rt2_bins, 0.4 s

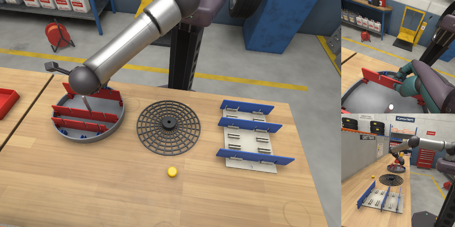R 582 -119 90, 6 -38 -92, -96 -29 6, 0, tips 15 39 124, 24 53 125, 7 53 126, -10 43 56, -22 42 51. Base. Camera 893 352 630, -54 -22 -82, -45 89 5

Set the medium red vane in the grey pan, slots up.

0 128 128 107 128 128 128 255 128 128 128 128 128 128 128 128 128 128 128 128 128 128 128 128 128 128
